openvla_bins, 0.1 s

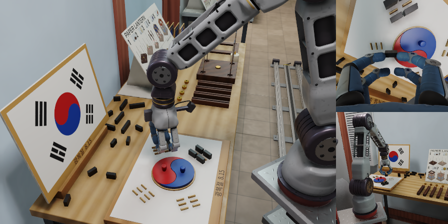R -13 100 908, -1 82 57, 31 54 -78, 21, tips 18 -20 131, 18 17 131, -18 11 128, -18 -12 128. Base. Camera 666, 0 -82 -57

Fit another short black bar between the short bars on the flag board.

145 129 127 128 112 117 13 128 128 128 128 128 128 128 128 128 128 128 128 128 128 128
